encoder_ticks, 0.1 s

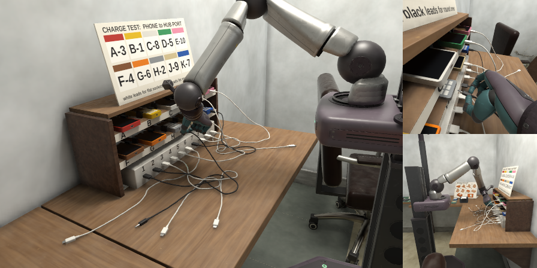R joints 3 61 43 94 96 -85 13, 562 75 102, 48 -13 -87, -27 -96 0, 0, tips 19 36 106, 19 55 108, 7 45 63, -10 43 56, -22 42 50. Torso joints 744. Base. Camera 111 922 479, 40 -84 -37, -91 -41 -5
2088,2739,2541,3123,3142,1078,2191,0,19,36,106,19,55,108,7,45,63,-10,43,56,-22,42,50,744,0,0,2048

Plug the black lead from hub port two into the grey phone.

2114,2716,2540,3173,3092,1130,2151,0,20,41,104,20,50,105,7,44,63,-11,43,56,-22,42,50,744,0,0,2048
